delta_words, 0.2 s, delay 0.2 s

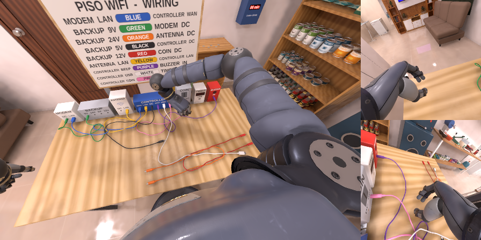R 13 521 435, 5 99 13, 91 1 -41, 25, tips 15 27 124, 24 67 125, 6 67 125, -10 40 66, -21 39 59. L -549 447 99, -12 93 34, 94 0 33, 22, tips 14 -28 124, 23 -65 125, 7 -66 125, -10 -40 66, -22 -39 59. Base. Head -26 54. Camera 621, 0 81 58, 100 0 0

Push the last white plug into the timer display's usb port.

R right 66 down 2 near 49 tipnear 1 cw 18 open 1t499500500i500500500m500500500r500500499l500500500 L right 0t500500500i500500500m500500500r500500500l500500499 B500500500
